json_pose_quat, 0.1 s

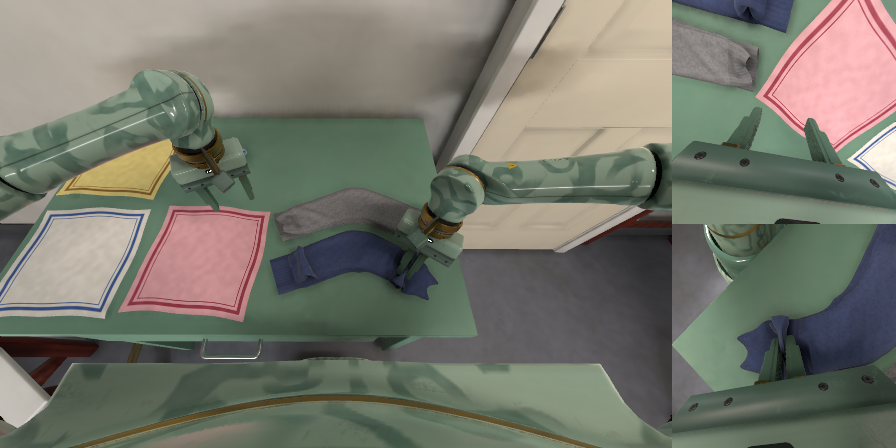R 336 -143 798, -34 25 -91, 53 84 4, 7. L 456 209 881, -1 -1 -100, -39 92 -1, 60. Base. Head 0 60. Camera 155 0 1301, 50 0 -87, 0 -100 0
{"right": {"position": [0.336, -0.143, 0.798], "rotation": [0.203, -0.268, -0.939, -0.077], "gripper": 0.007}, "left": {"position": [0.456, 0.209, 0.881], "rotation": [0.004, 0.201, -0.980, 0.005], "gripper": 0.060}, "base": [0.000, 0.000, 0.000], "head": [0.001, 1.047]}

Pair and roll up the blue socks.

{"right": {"position": [0.337, -0.142, 0.800], "rotation": [0.203, -0.270, -0.938, -0.077]}, "left": {"position": [0.455, 0.207, 0.882], "rotation": [0.007, 0.203, -0.979, 0.009]}}
